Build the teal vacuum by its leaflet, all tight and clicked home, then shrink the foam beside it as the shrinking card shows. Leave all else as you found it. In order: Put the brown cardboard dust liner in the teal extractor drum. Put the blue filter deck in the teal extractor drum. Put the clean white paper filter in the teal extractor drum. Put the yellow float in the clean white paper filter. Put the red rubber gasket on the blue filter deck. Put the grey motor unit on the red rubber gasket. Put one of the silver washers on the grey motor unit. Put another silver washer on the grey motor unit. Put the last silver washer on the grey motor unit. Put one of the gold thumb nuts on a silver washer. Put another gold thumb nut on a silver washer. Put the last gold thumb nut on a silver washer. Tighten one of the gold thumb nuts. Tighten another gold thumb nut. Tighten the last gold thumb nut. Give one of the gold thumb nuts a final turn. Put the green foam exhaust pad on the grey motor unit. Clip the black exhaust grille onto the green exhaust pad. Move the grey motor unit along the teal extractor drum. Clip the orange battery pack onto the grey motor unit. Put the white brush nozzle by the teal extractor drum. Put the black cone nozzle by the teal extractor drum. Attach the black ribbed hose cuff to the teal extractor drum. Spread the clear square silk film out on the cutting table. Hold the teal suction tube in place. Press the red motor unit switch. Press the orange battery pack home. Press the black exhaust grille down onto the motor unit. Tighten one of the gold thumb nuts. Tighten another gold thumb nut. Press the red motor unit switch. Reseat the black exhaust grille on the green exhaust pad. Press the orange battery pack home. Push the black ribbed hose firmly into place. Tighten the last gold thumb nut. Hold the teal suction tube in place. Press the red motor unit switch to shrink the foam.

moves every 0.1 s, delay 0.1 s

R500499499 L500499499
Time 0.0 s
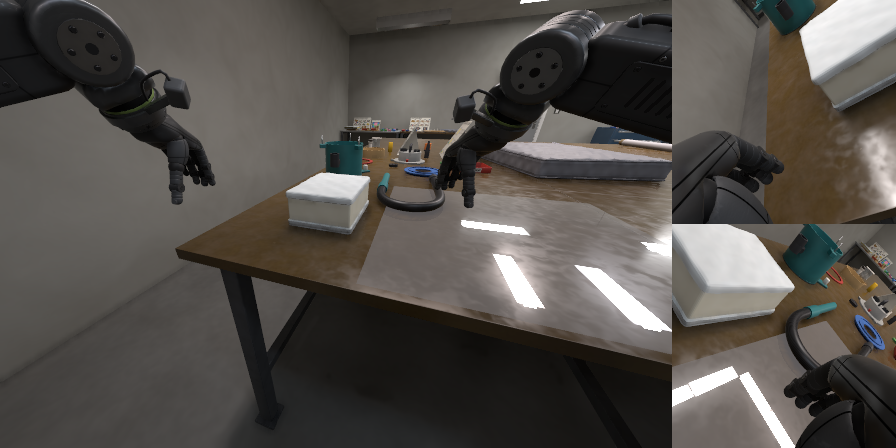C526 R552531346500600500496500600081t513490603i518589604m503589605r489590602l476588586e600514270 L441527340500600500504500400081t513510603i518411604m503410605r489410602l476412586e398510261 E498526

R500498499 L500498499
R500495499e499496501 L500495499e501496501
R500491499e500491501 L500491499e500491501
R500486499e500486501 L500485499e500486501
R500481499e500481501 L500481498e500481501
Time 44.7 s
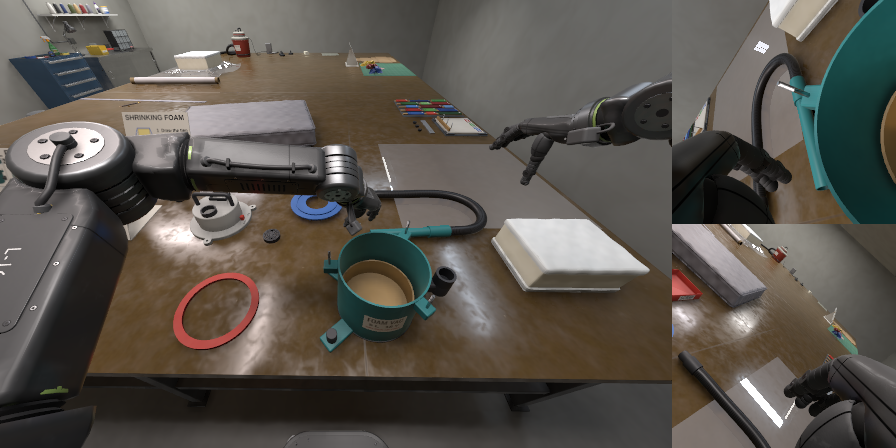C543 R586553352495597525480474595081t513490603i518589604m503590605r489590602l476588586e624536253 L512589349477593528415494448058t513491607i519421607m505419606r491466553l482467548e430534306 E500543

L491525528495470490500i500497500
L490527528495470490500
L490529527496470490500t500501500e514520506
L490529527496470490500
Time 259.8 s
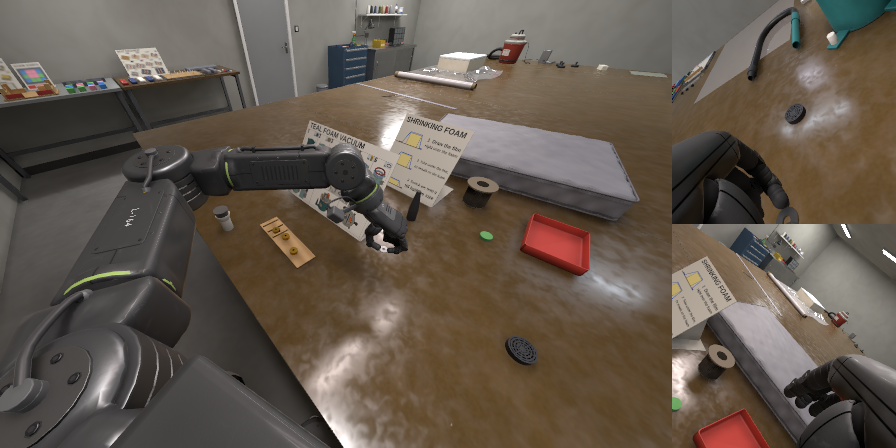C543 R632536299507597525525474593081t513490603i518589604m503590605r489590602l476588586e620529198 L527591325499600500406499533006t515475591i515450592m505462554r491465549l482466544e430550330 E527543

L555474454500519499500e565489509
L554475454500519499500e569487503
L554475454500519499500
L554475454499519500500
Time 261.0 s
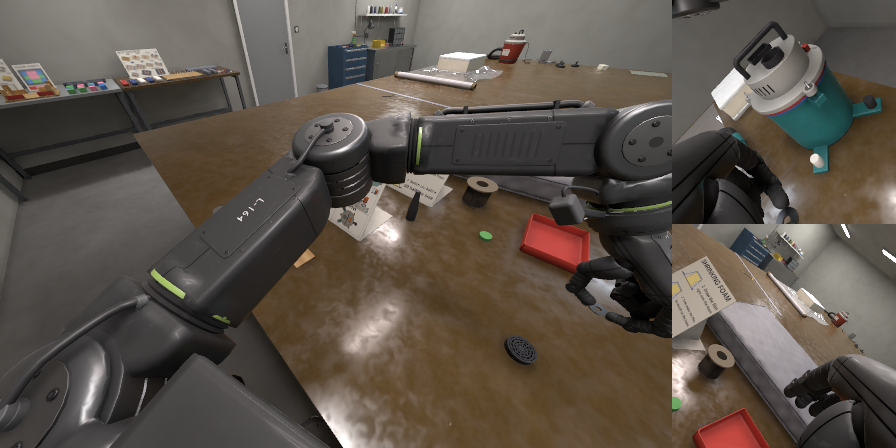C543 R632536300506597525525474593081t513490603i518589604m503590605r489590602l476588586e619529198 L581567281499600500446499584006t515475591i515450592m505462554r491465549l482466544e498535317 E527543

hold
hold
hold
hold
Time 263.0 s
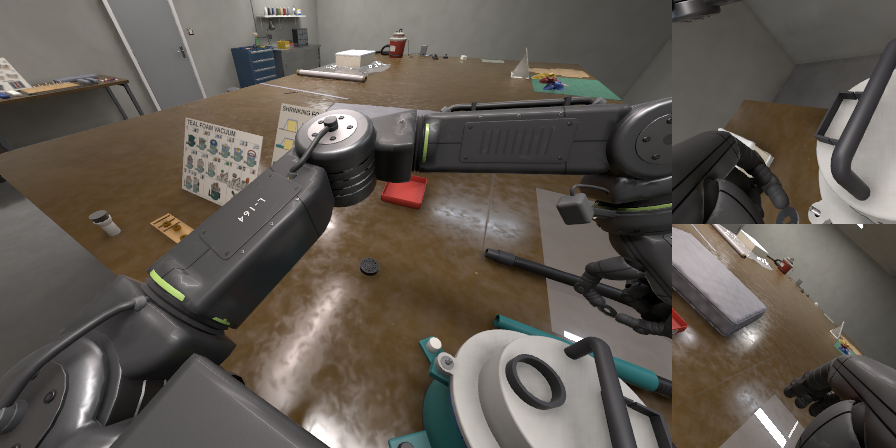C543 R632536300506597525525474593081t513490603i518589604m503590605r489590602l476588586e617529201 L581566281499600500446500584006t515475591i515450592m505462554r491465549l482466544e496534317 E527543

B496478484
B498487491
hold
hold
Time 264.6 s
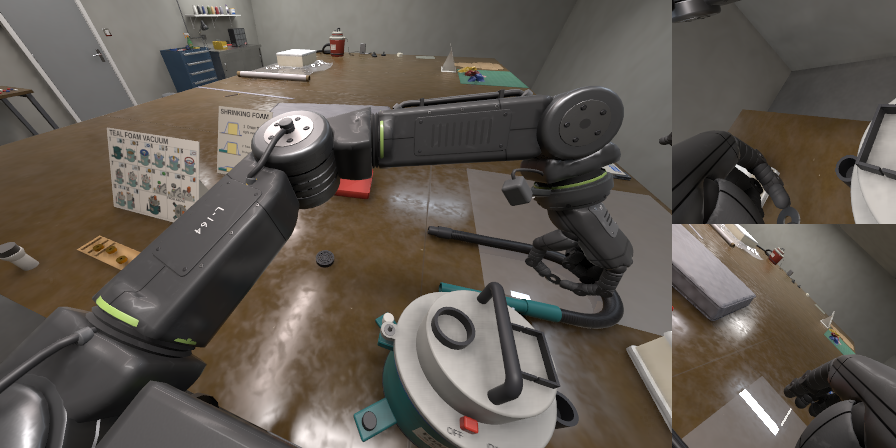C543 R615536325501597526506474596081t513490603i518589604m503590605r489590602l476588586e623529223 L570566296500600500430500572006t515475591i516450592m505462554r491465549l482466544e482534314 E515543

E395500
E422500
hold
hold
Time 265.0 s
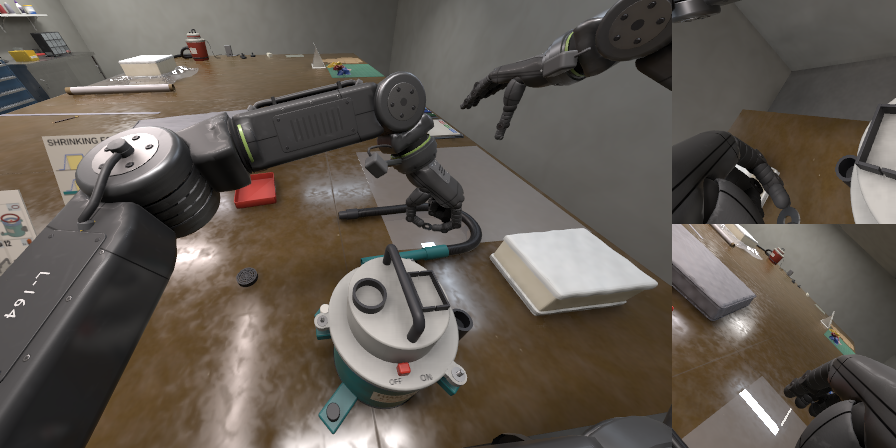C543 R566536364491597524466474590081t513490603i518589604m503590605r489590602l476588586e615529274 L536566319500600500407500537006t515475591i516450592m505462554r491465549l482466544e449533299 E491543

hold
hold
hold
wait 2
L499519499e498506501
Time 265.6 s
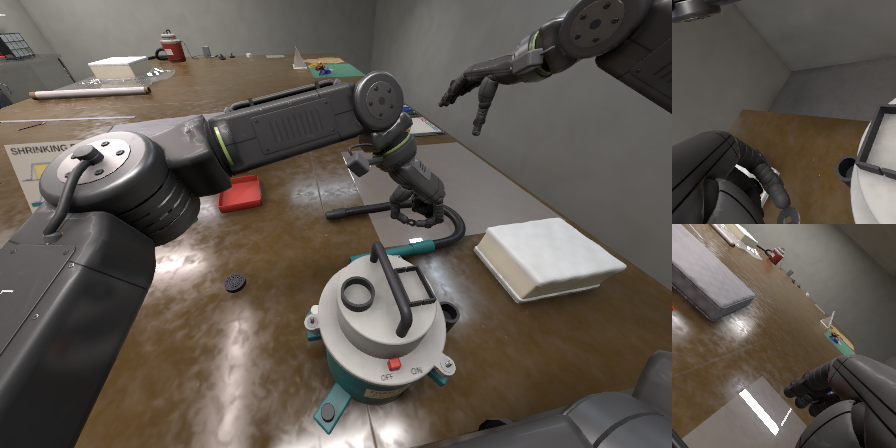C543 R560536366490597524462474589081t513490603i518589604m503590605r489590602l476588586e613529278 L532566321500600500406500533006t515475591i516450592m505462554r491465549l482466544e446533297 E489543

L498539499e497515504
L497552499e494523505
L497551499e495526505
L497536499e497518503
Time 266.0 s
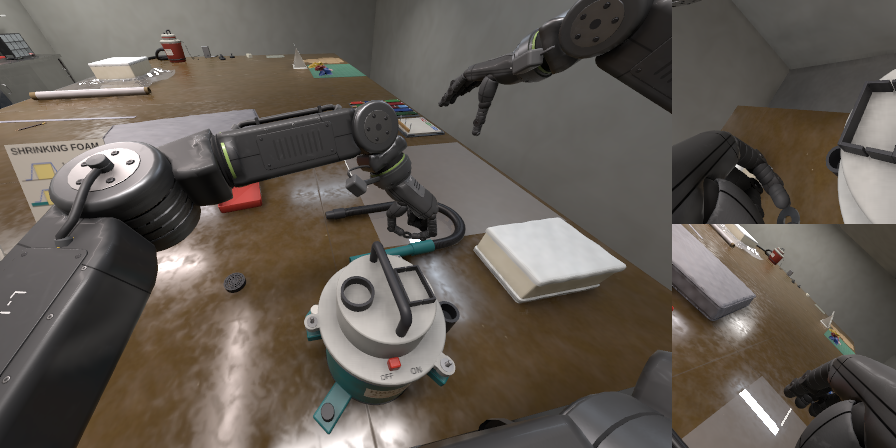C543 R560536366490597524462474589081t513490603i518589604m503590605r489590602l476588586e613529279 L532577321500600500406500533006t515475591i516450592m505462554r491465549l482466544e445537298 E489543

L498519498e500511502
hold
hold
hold
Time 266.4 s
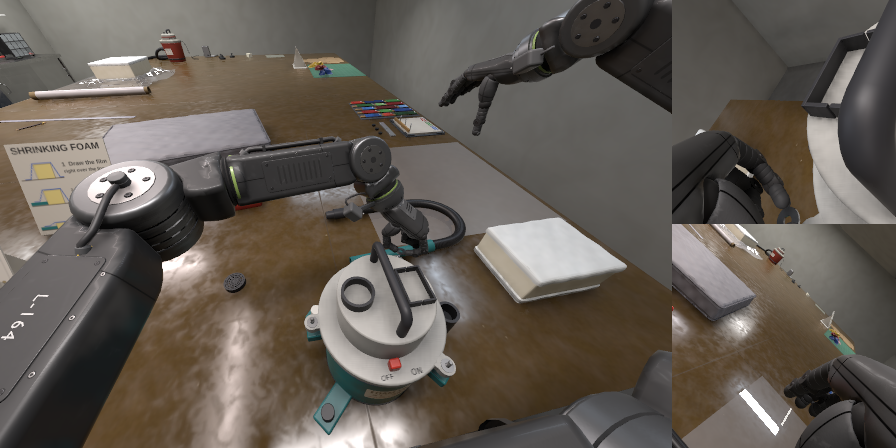C543 R560536366490597524462474589081t513490603i518589604m503590605r489590602l476588586e613529278 L532586321500600500406500533006t515475591i516450592m505462554r491465549l482466544e444542299 E489543

L499499499
hold
hold
L498499498
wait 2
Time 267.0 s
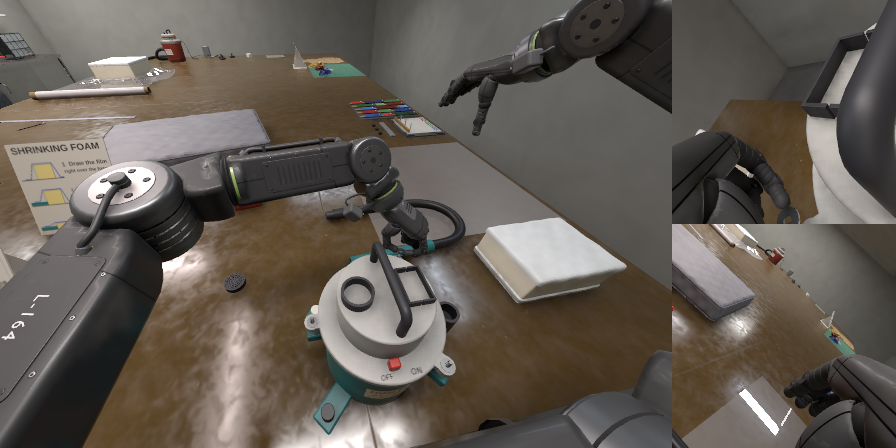C543 R560536366490597524462474589081t513490603i518589604m503590605r489590602l476588586e613529278 L532586321500600500406500533006t515475591i516450592m505462554r491465548l482466544e444542299 E489543

hold
hold
L500503500496500502500
L500507501492500504500
L500509501491500504500
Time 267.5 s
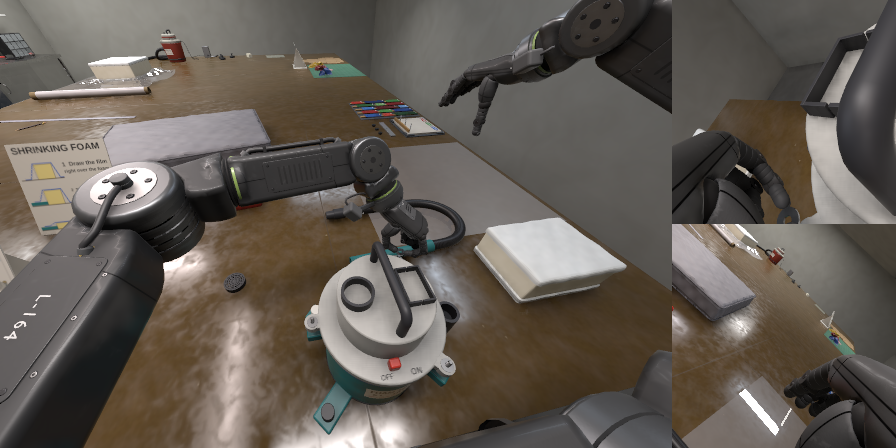C543 R560536366490597524462474589081t513490603i518589604m503590605r489590602l476588586e613529279 L532587321499600497406500533006t515475591i516450592m505462554r491465548l482466544e444542299 E489543

L500508500494499503500
L500507499
L499505498
L499504498
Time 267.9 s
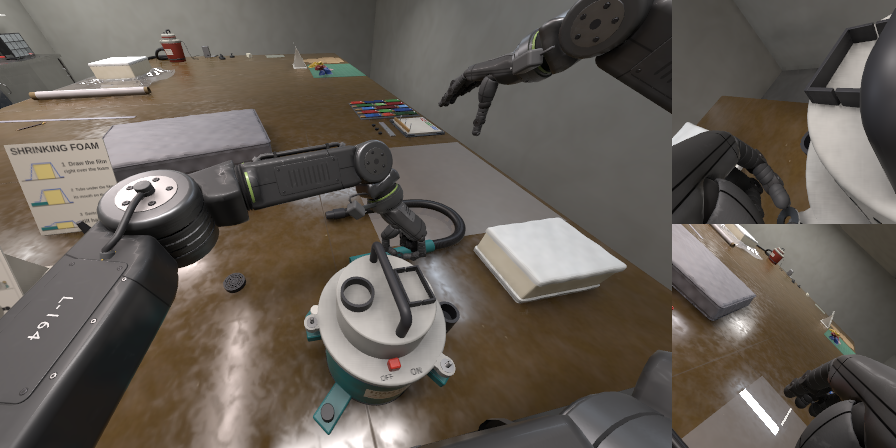C543 R560536366490597524462474589081t513490603i518589604m503590605r489590602l476588586e613529278 L532590321495599490405499533006t515475591i516450592m505462554r491465548l482466544e448545299 E489543

L499505498
hold
hold
hold
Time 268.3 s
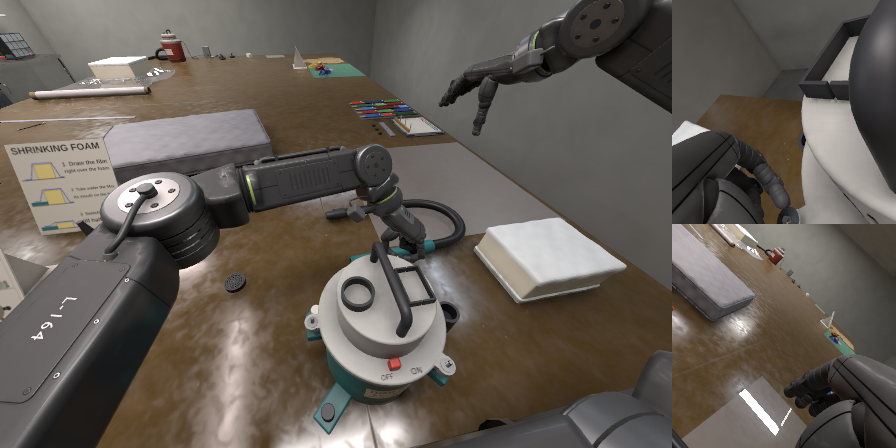C543 R560536366490597524462474589081t513490603i518589604m503590605r489590602l476588586e613529278 L532591321495599490405499532006t515475591i516450592m505462554r491465548l482466544e448546299 E489543

L499500499t501496498i500503498
Lt500499499i500501499
Lt500501500i500499500
Lt499502500
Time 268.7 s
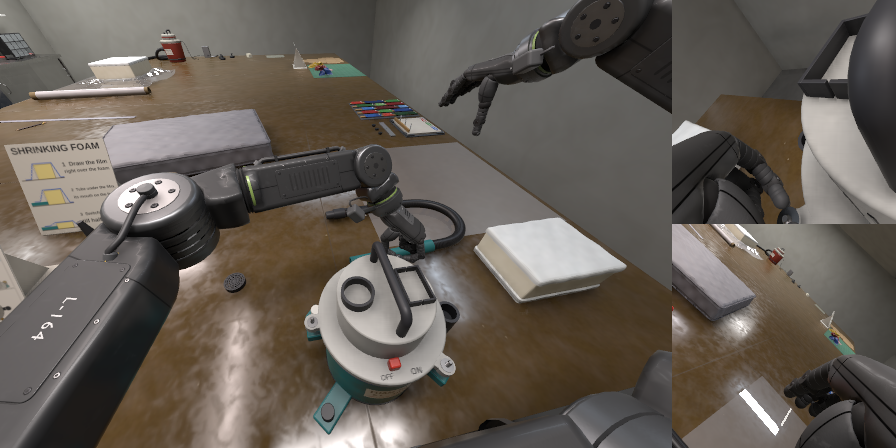C543 R560536366490597524462474589081t513490603i518589604m503590605r489590602l476588586e613529279 L532591321495599490405499532006t515475591i516450592m505462554r491465549l482466544e448546299 E489543

L499500498t500503500i500497500
Lt499506501i499492500m500501503r500501502l500501502
Lt499507500i498490500m500500505r500502503l500501503
Lt499504500m500500505r500501505
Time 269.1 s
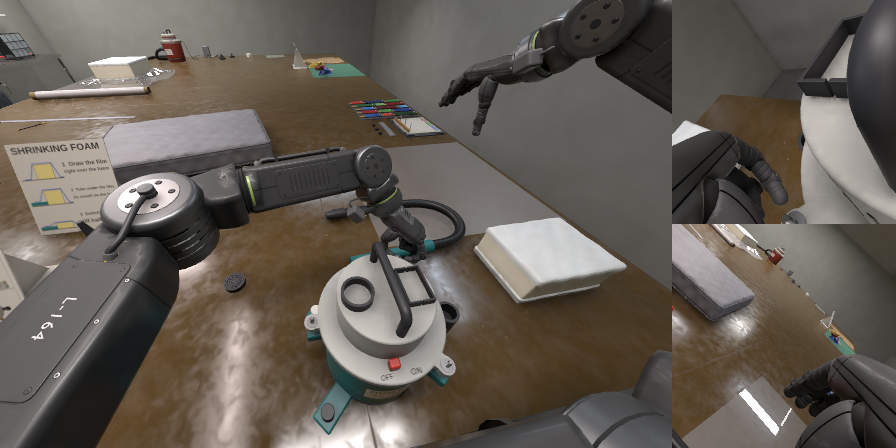C543 R560536366490597524462474589081t513490603i518589604m503590605r489590602l476588586e613529278 L532591321495599490405499532013t514479592i516445592m505463555r491465550l482466545e448546299 E489543

Lt500501499m500500505
Lr500499503l500500501
Lt500500499m500500503r500500502l501500501
hold
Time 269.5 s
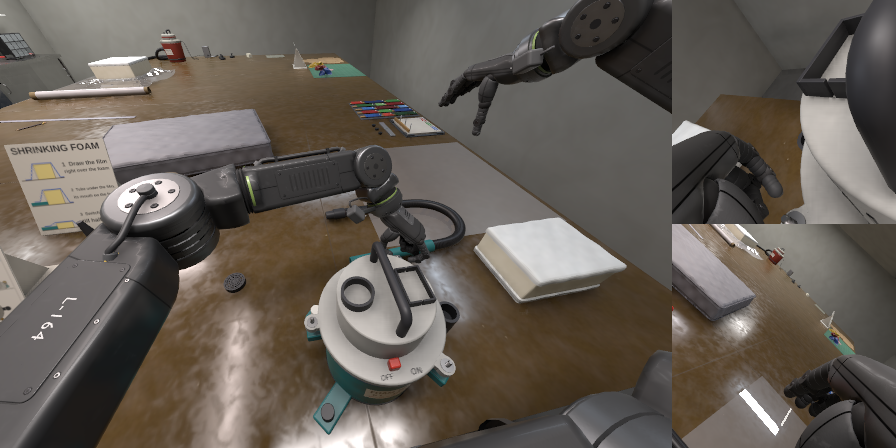C543 R560536366490597524462474589081t513490603i518589604m503590605r489590602l476588586e613529278 L532591321495599490405499532018t514482591i514439592m505463561r491466554l482467547e448546299 E489543

L499500499m500500501l500500501
Lr500500501l500500501
Ll500500501
L499494498l500500501
L499487498l500500501
L499478498505500497500
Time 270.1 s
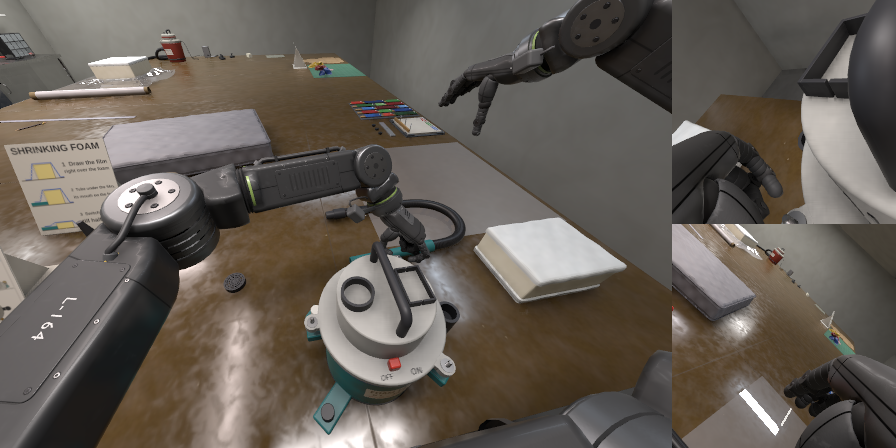C543 R560536366490597524462474589081t513490603i518589604m503590605r489590602l476588586e613529278 L532591321495599490405499532018t514482590i514439592m505463562r491466556l482467549e448546299 E489543

L498474497510500495500e488482498
L498480497509501495500l501500501e490484498
Le494491498
L499496498502500499500
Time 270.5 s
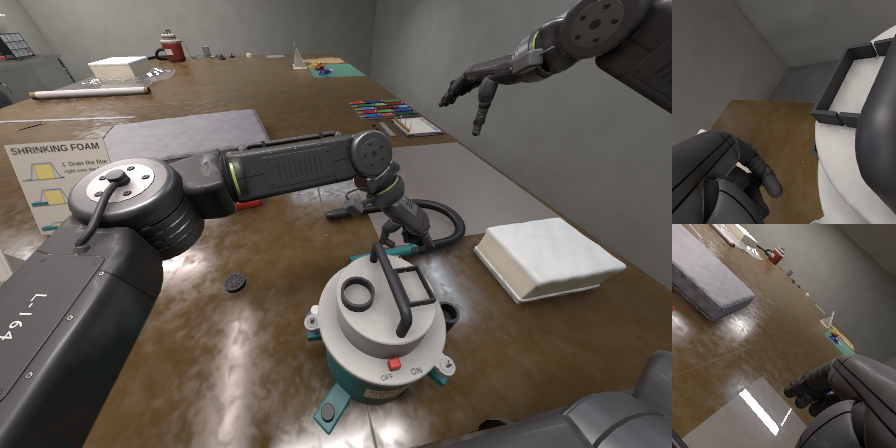C543 R560536366490597524462474589081t513490603i518589604m503590605r489590602l476588586e613529279 L532584321500600499406500533018t514482590i514439592m505463562r491466556l482467550e445541299 E489543

hold
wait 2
Lt500500501i500499501
Lt500504507i500493508m499500510
Lt500515513i501483513m499489528
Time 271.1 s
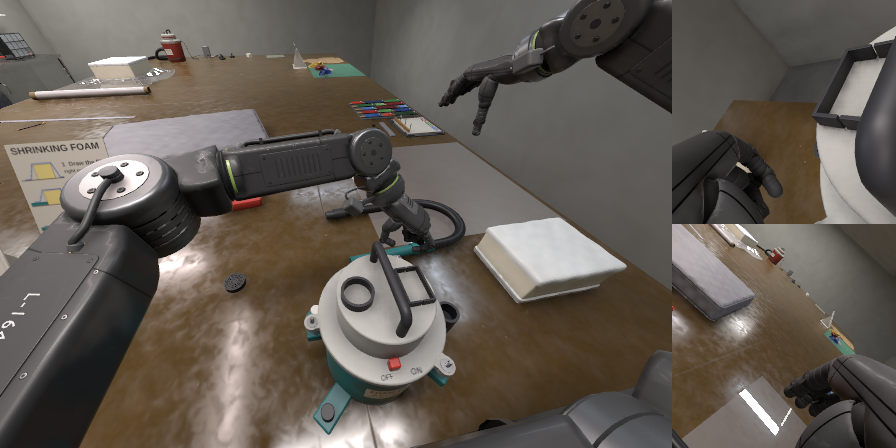C543 R560536366490597524462474589081t513490603i518589604m503590605r489590602l476588586e613529278 L532583321500600500405500533018t514482590i514439592m505463562r491466556l482467550e444540298 E489543

Lt499524512i503478511m499463540
Lt499524506i506481504m501451532
Li504492500m501458514
Li503495499
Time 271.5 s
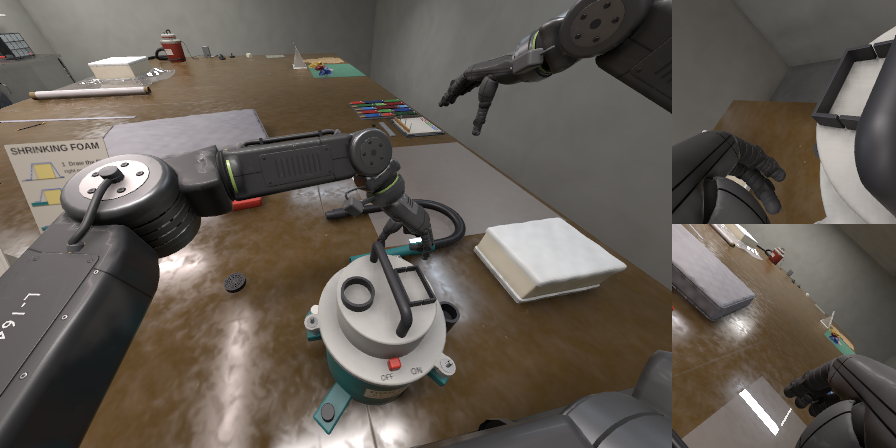C543 R560536366490597524462474589081t513490603i518589604m503590605r489590602l476588586e613529278 L532583321500600500405500533067t513504605i517415605m504433603r491466556l482467550e444540298 E489543

Lm500491499
Lm500497500
hold
L496499500t500494501i500502501m500503500
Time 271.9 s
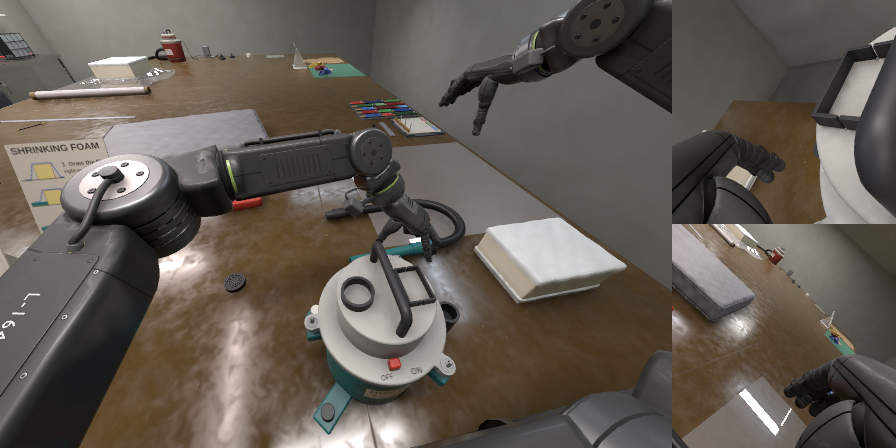C543 R560536366490597524462474589081t513490603i518589604m503590605r489590602l476588586e613529278 L532583321500600500405500533081t513510603i520410604m505410605r491466556l482467550e444540298 E489543

L478495506500494500500t500488501i500508501m500509500
L456490514500487500500t500485501i500512501m500512500
L437490518500481500500t499488500i500512500m500512500
L429495519500478500500t499488500i500511500m500512500e439492485
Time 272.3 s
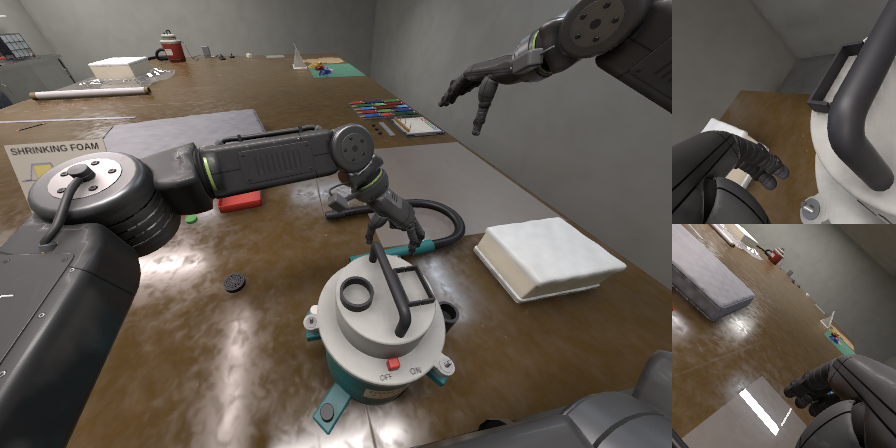C543 R560536366490597524462474589081t513490603i518589604m503590605r489590602l476588586e613529278 L523581324500600500403500524064t513498605i520421605m505420605r491466556l482467550e437539298 E489543

L427501517500477500500t500493500i500512500m500512500e440494481
L428505516500476500500t500495500i500507500m500508500e442496477
L428508516500476500500t500492499i500501500m500501500r500500499l500500499e445499474
L428509516499477500500t500499500i500501500m500501500r500500499l500501500e450500472
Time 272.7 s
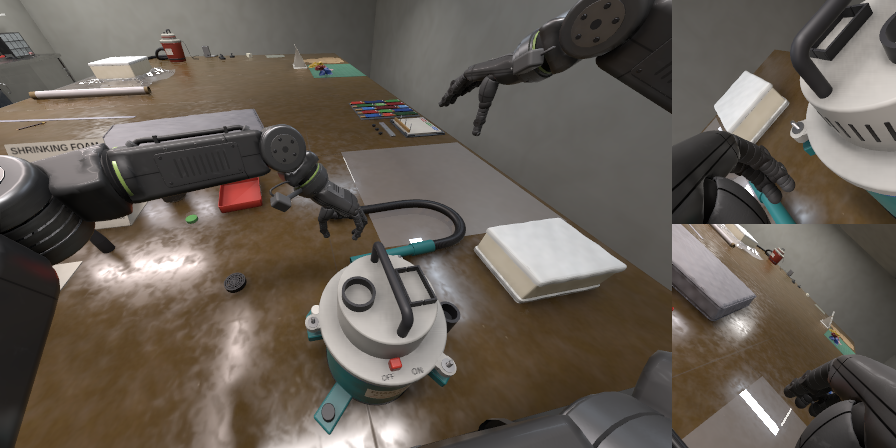C543 R560536366490597524462474589081t513490603i518589604m503590605r489590602l476588586e613529278 L499582331500600500400500496043t513489605i520433605m505433605r491466556l482467550e416537292 E489543

L427509516499477501500
L426510515500477501500t500497500i500505500m500505500r500500499l500500499
L426510513500476501500t500498500m500504500r500500501l500499500
L426510511500476500500t500497500i500502500m500501500r500500501e464504467
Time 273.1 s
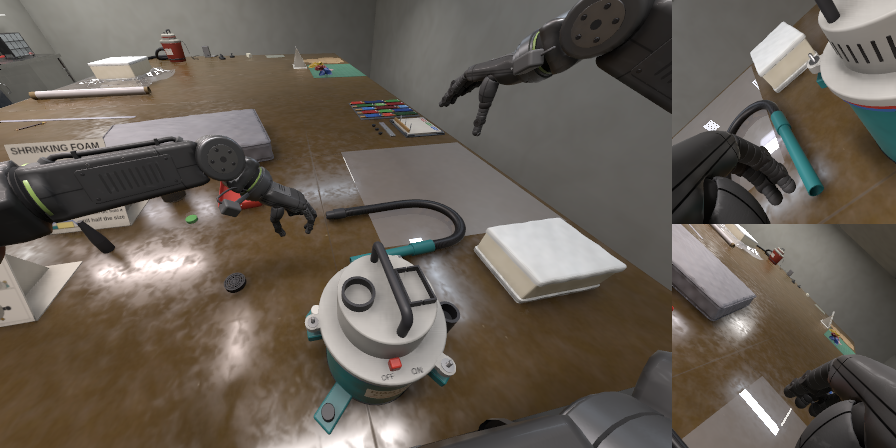C543 R561536366490597524462474589081t513490603i518589604m503590605r489590602l476588586e613529278 L474585337500600500405500469038t513485604i520435605m505435605r491466555l482467549e399537281 E489543

L426510506500475500500t500501500i500501500m500501500l500500501e466502464
L426510503500474501500t500501500
L426510500500474501500
L426511499500473501500
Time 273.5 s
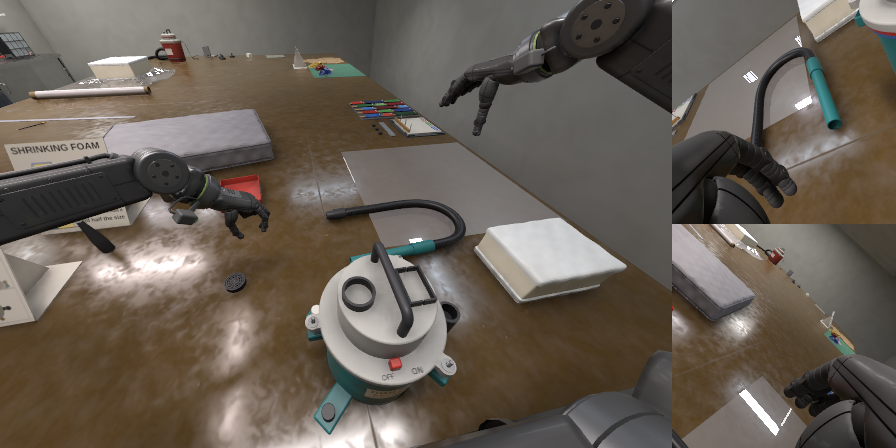C543 R561536366490597524462474589081t513490603i518589604m503590605r489590602l476588586e614529278 L449589339501600500419500442036t513485604i520436605m505436605r492466556l482467550e387539269 E489543

L426511499500473501500e478505464
L426511498500473501500e481505465
L426510498500473501500e484507468
L426510498500473500500e487507472
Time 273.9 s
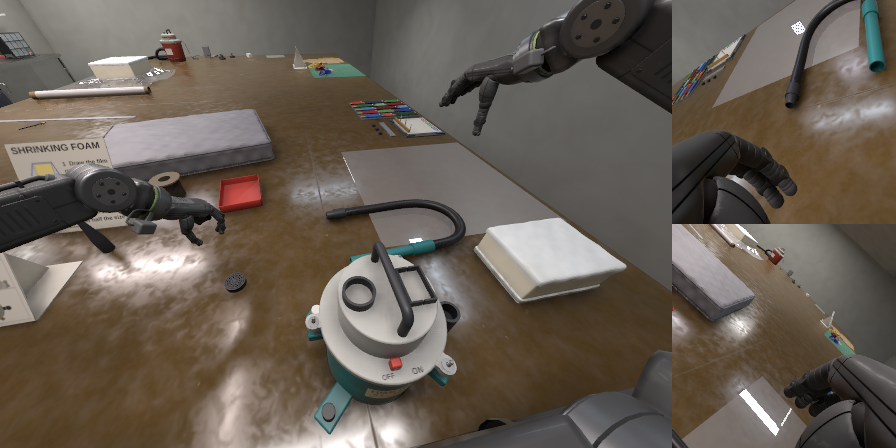C543 R561536366490597524462474589081t513490603i518589604m503590605r489590602l476588586e614529279 L420594339500600500444500417036t513485604i520436605m505437605r492466556l482467550e377542253 E489543

L426511496500473501500
L426511492500473501500
L427512486500472501500
L429511481500471501500
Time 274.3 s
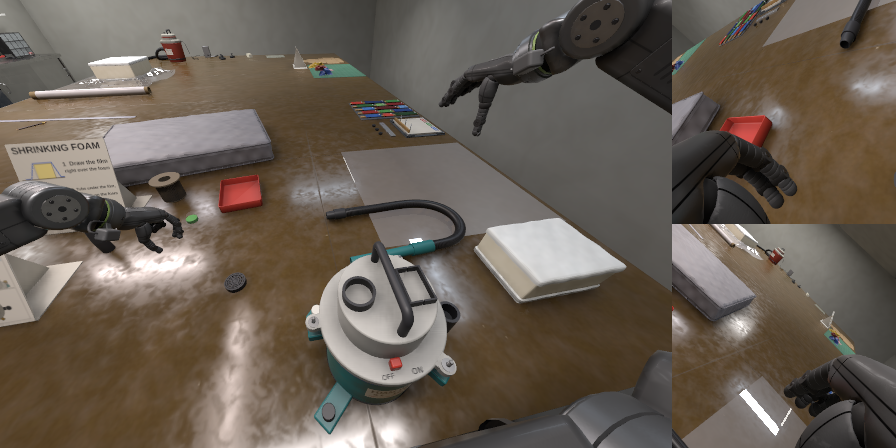C543 R561536366490597524462474589081t513490603i518589604m503590605r489590602l476588586e614529279 L398597338501600500470500405036t513485604i520436605m505437605r492466556l482467550e374544245 E489543

L429511477500471501500
L430511476500471501500
L430512475500471501500e496507477
L430512475500471501500e498504481
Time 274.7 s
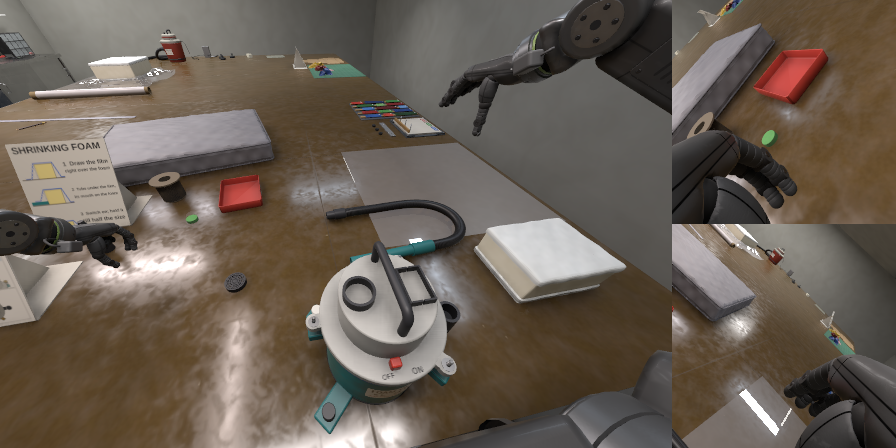C543 R561536366490597524462474589081t513490603i518589604m503590605r489590602l476588586e614529279 L374601331501600500504500400036t513485604i520436605m505437605r492466556l482467550e371548234 E489543

L431512475500471501500
L431511474500471501500
L432511471500471501500
L434511467500471501500
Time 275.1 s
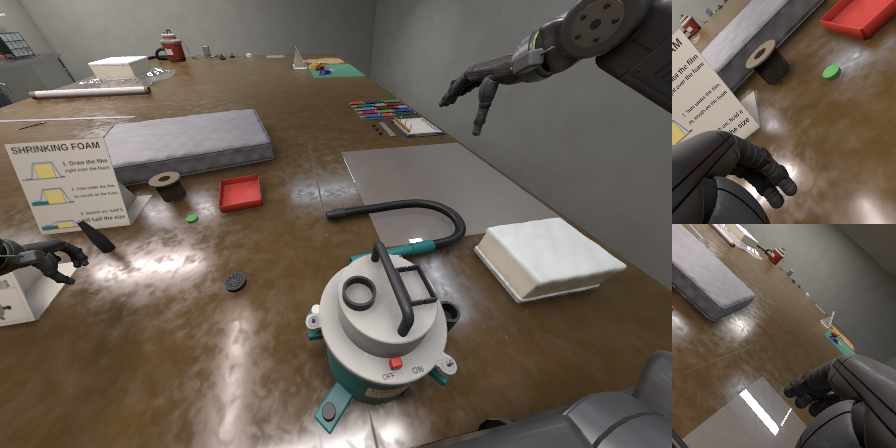C543 R561536367490597524462474589081t513490603i518589604m503590605r489590602l476588586e614529279 L350606322501600500537500407036t513485604i520436605m505437605r492466556l482467550e370550228 E489543

L436512463500471501500
L438513460499471501500
L441516457499472501500
L443519455500473501500
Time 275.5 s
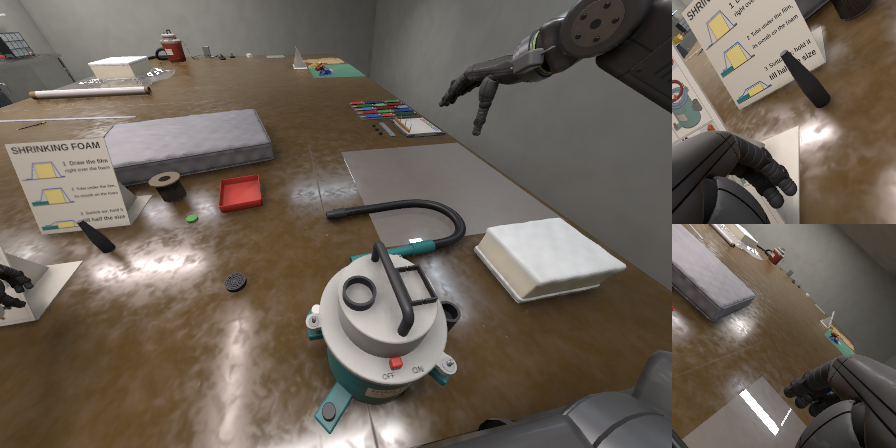C543 R561536367490597524462474589081t513490603i518589604m503590605r489590602l476588586e614529279 L325611308501600500569499428036t513485604i520436605m505437605r492466556l482467550e370553223 E489543

L445522454500473501500
L447523453500474501500
L448524453499474501500
L450523455499475501500
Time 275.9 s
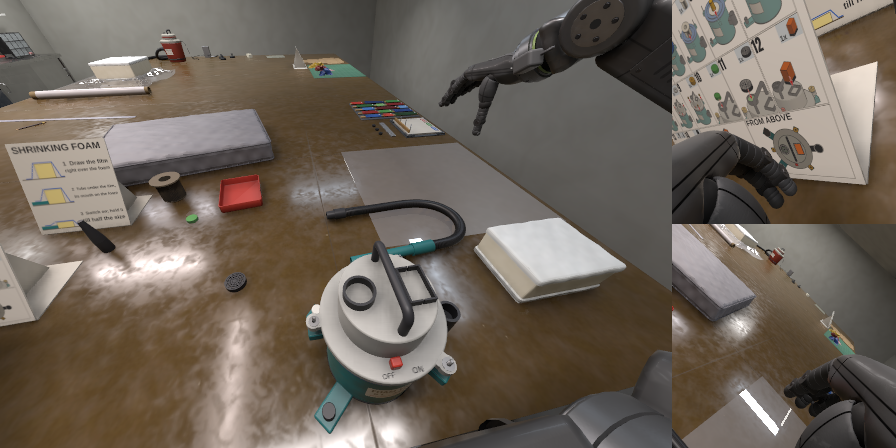C543 R561536367490597524462474589081t513490603i518589604m503590605r489590602l476588586e614529279 L309618294501600500586499449036t513485604i520436605m505437605r492466556l482467550e370554222 E489543

L464516468500481501500
L481507483500490502500
L494501495
hold
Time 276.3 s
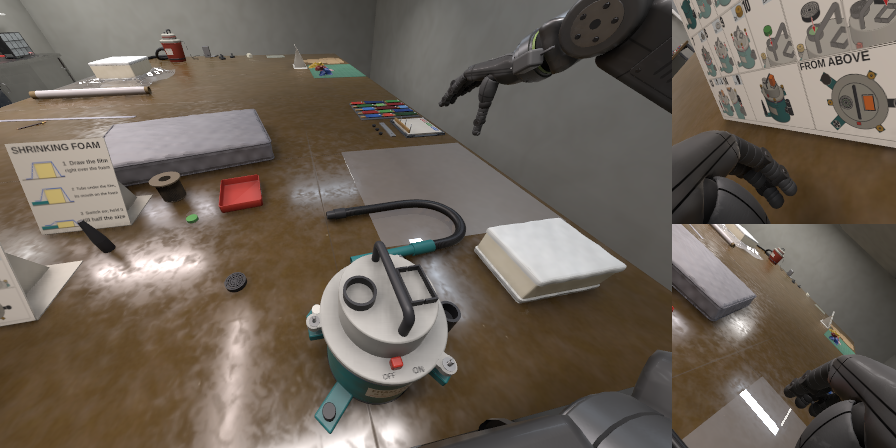C543 R561536367490597524462474589081t513490603i518589604m503590605r489590602l476588586e614529279 L297624284501600500595500467036t513485604i520436605m505437605r492466556l482467550e370556225 E489543

hold
hold
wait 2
L502499500
hold
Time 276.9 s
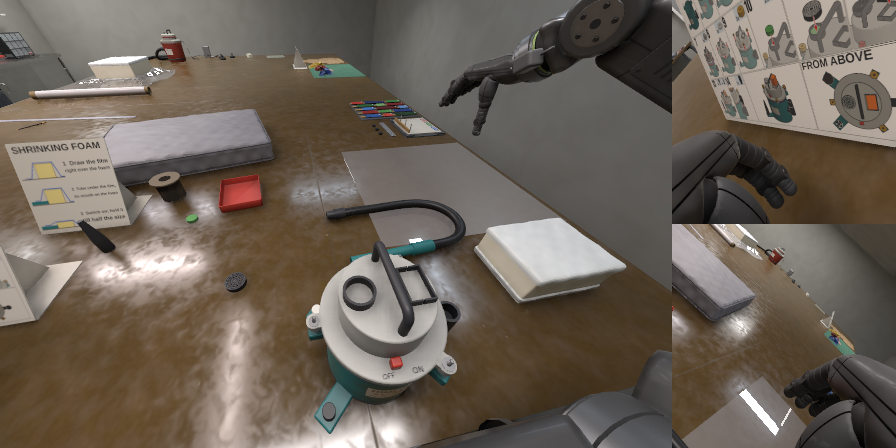C543 R561536367490597524462474589081t513490603i518589604m503590605r489590602l476588586e614529279 L297624284500600500595500468036t513485604i520436605m505437605r492466556l482467550e370556226 E489543

L502499499
hold
hold
hold
B497501500
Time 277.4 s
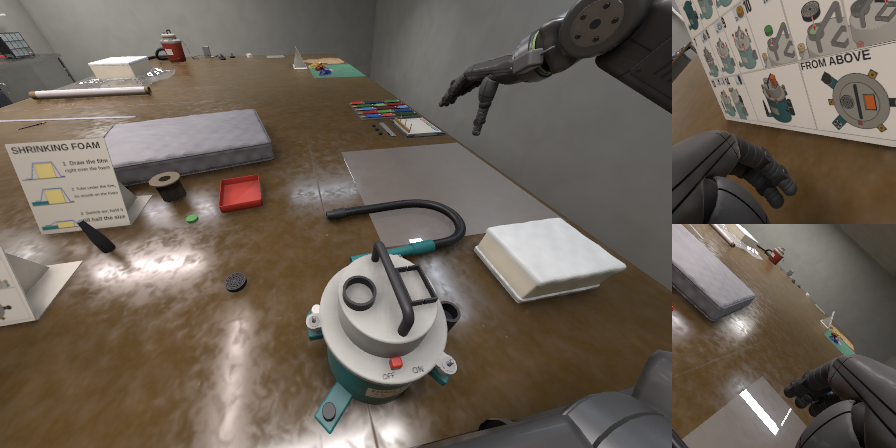C543 R561536367490597524462474589081t513490603i518589604m503590605r489590602l476588586e614529279 L297624284500600500595500467036t513485604i520436605m505437605r492466556l482467550e370556225 E489543

B486505499
B472511499
B460516499
B455518499
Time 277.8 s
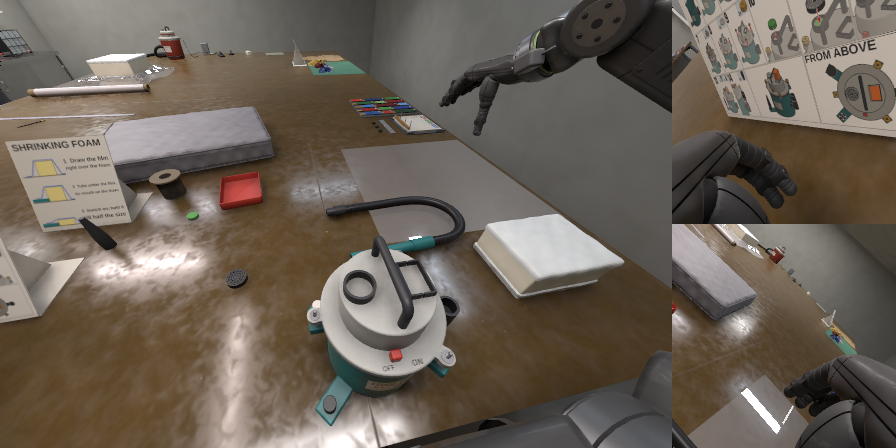C543 R561537366490597523462475589081t513490603i518589604m503590605r489590602l476588586e614529276 L297624283499600499595500467036t513485604i520436605m505437605r492466556l482467550e370556222 E489543

B458517499
B468513499
B482507499
hold
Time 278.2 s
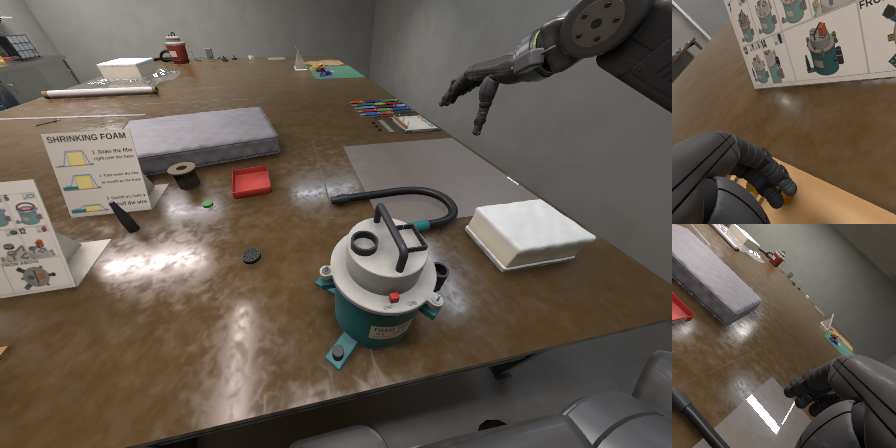C542 R561535367490596524462474589081t513490603i518589604m503590605r489590602l476588586e614529282 L298624285500600501595500467036t513485604i520436605m505437605r492466556l482467550e371556229 E489543

hold
hold
hold
L500499495
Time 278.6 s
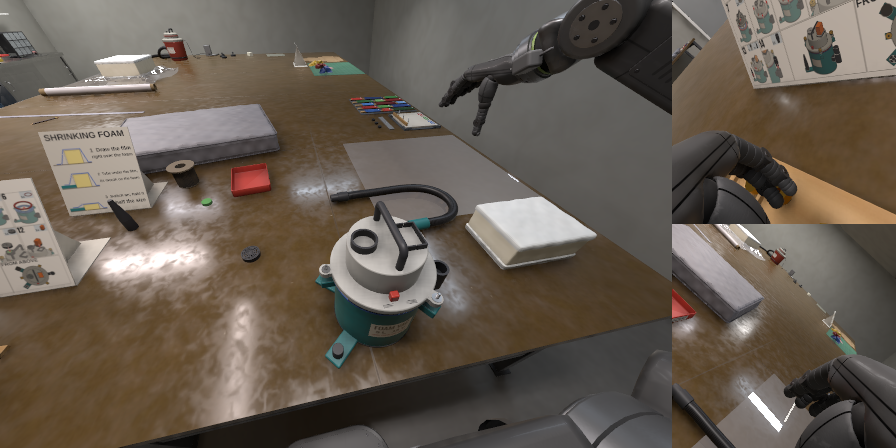C543 R561537367490597523462475589081t513490603i518589604m503590605r489590602l476588586e613529278 L297624284500600500595500467036t513485604i520436605m505437605r492466556l482467550e370556225 E489543

hold
hold
hold
hold
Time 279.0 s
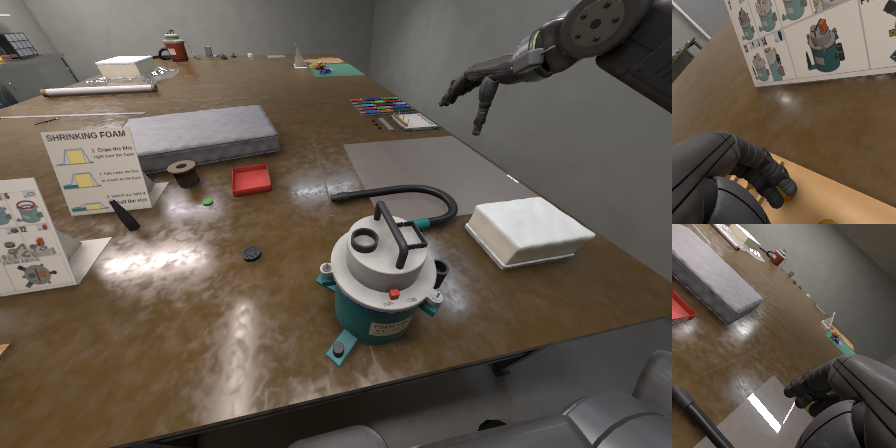C543 R561536367490597524462474589081t513490603i518589604m503590605r489590602l476588586e614529279 L298624284500600500595500467036t513485604i520436605m505437605r492466556l482467550e370556226 E489543

hold
hold
E502500
E519500
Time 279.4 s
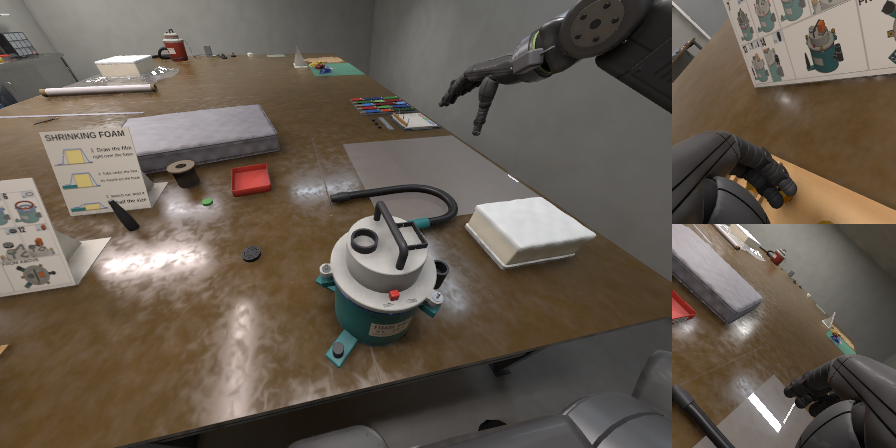C543 R561536367490597524462474589081t513490603i518589604m503590605r489590602l476588586e614529279 L297624284500600500595500467036t513485604i520436605m505437605r492466556l482467550e370556225 E489543

E548500
E582500
E611500
E629500
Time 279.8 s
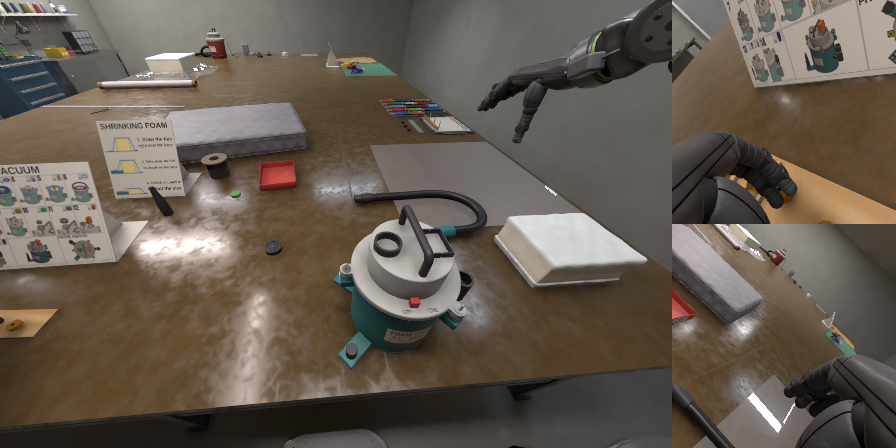C543 R590536349496597525483474595081t513490603i518589604m503590605r489590602l476588586e622529252 L315624328500600500585500447036t513485604i520436605m505437605r492466556l482467550e373556255 E502543

E634500
E625500
E603500
E569500
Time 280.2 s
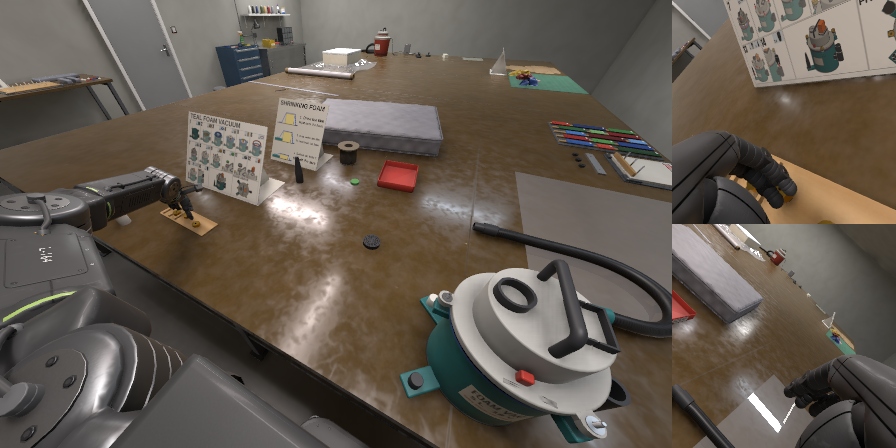C543 R637536291508597524531474591081t513490603i518589604m503590605r489590602l476588586e618529190 L386624405500600500549500413036t513485604i520436605m505437605r492466556l482467550e401556312 E531543

hold
hold
hold
hold
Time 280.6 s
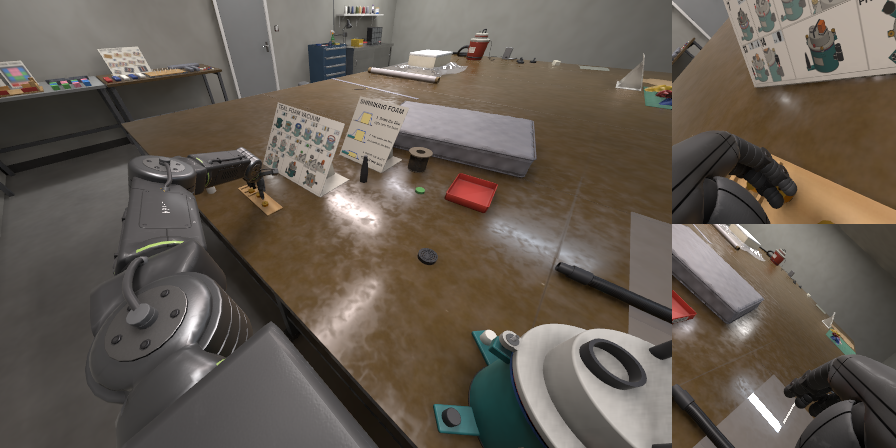C543 R647536257514597522552474582081t513490603i518589604m503590605r489590602l476588586e606529163 L430624426500600500527500404036t513485604i520436605m505437605r492466556l482467550e423556333 E544543

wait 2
L500501499
L499511498
L498521497
L498524497
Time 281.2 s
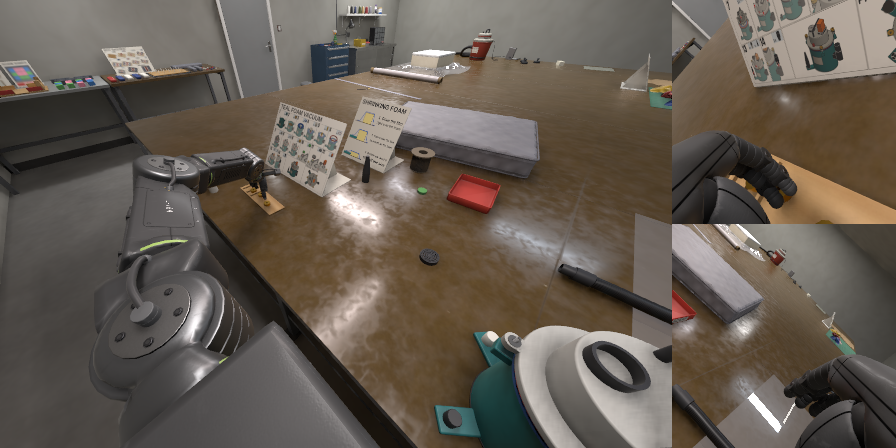C543 R648536256514597522552474581081t513490603i518589604m503590605r489590602l476588586e605529163 L431625427500600500527500404036t513485604i520436605m505437605r492466556l482467550e424556334 E545543

L500521498
L500518499
L500515499
L499510498
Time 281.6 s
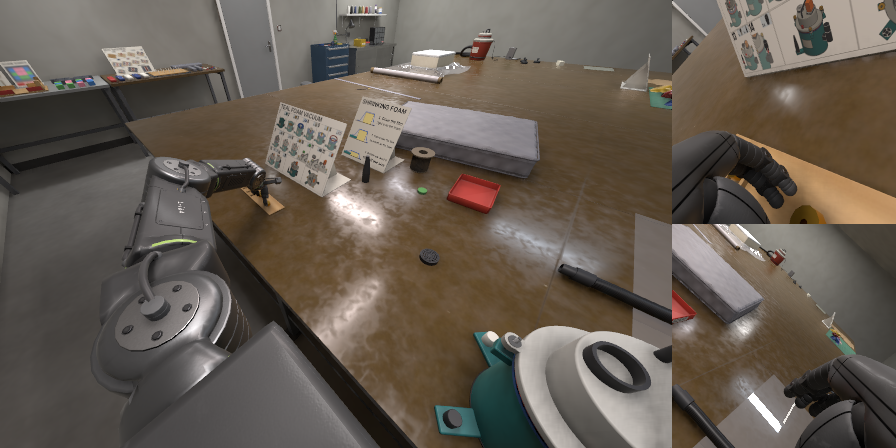C543 R648536256514597522552474581081t513490603i518589604m503590605r489590602l476588586e605529163 L431633426500600500527500404036t513485604i520436605m505437605r492466556l482467550e427558335 E545543

L500505498
hold
L500499499
hold
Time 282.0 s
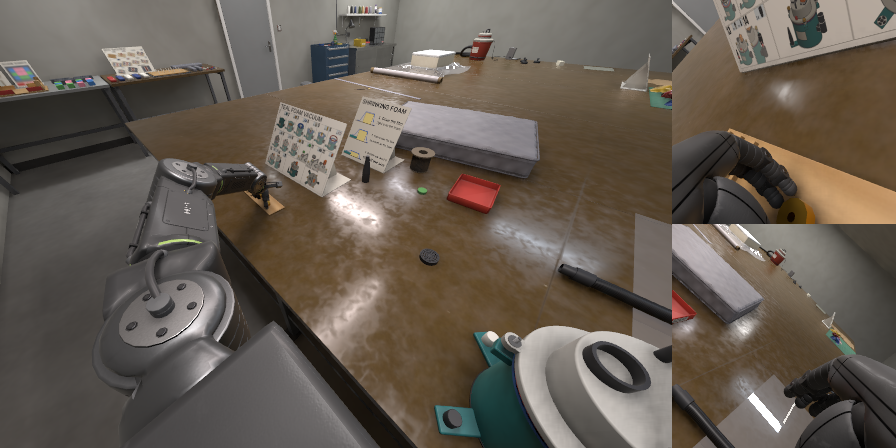C543 R648536256514597522552474581081t513490603i518589604m503590605r489590602l476588586e605529163 L431636426500600500527500404036t513485604i520436605m505437605r492466556l482467550e428560336 E545543

hold
Lt500495500i500505500m500505500
hold
Li500505500m500505500
Lt500496500i500505500m500505500
Lt500496500i500505500m500505500
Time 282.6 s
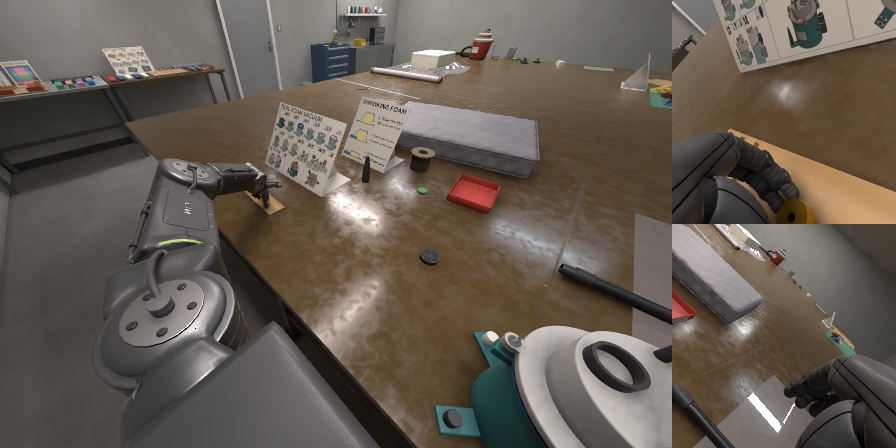C543 R648536256514597522552474581081t513490603i518589604m503590605r489590602l476588586e605529163 L431636426500600500527500404027t513481604i520442605m505442605r492466556l482467550e428560336 E545543

Lt500496500i500506500m500505500
Lt500498500i500504500m500505500
Lt500495499i500503499m500502499
Lt501484495i499507497m500506497r500500498l501500498
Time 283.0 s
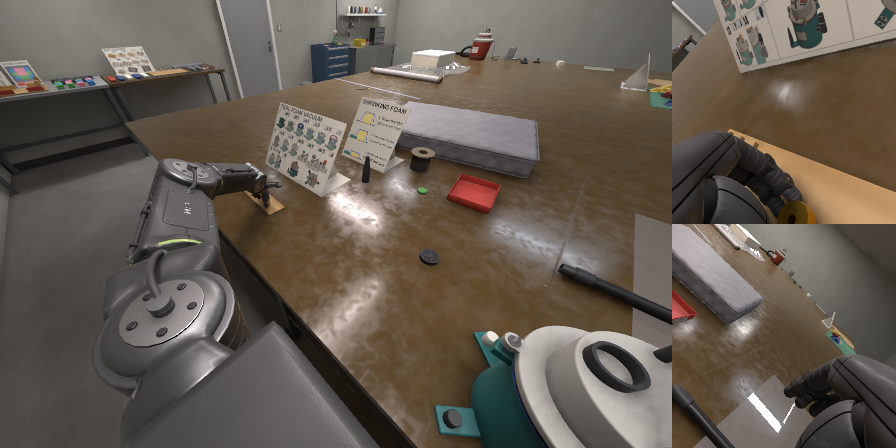C543 R648536256514597522552474581081t513490603i518589604m503590605r489590602l476588586e605529163 L431636426500600500527500404021t513480605i520446606m505446606r492466556l482467550e428560336 E545543

Lt503474491i498511496m500510495
Lt503473490i498512496m500512495r500500497
Li498514495m499513494l501500498
Lr500500498
